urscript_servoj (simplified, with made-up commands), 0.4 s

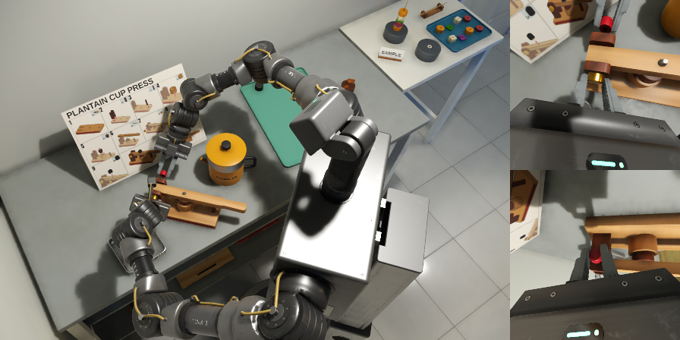R joints 62 45 -88 82 -40 11 24, 570 -222 91, 18 62 -76, -96 -5 -26, 20. L joints 49 5 -63 72 -50 -30 -151, 563 -107 92, 25 -59 -77, -96 -7 -26, 26. Torso joints 888. Base. Camera 119 506 1435, 10 -52 -85, -96 -27 5
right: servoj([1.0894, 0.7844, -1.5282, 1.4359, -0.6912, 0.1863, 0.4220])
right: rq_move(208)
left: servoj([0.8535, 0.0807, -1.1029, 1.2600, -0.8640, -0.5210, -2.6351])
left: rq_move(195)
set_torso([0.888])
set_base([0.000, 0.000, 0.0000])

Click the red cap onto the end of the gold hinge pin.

right: servoj([1.0867, 0.7667, -1.5227, 1.4483, -0.6913, 0.1619, 0.4387])
right: rq_move(255)
left: rq_move(255)
set_base([0.000, 0.000, 0.0001])
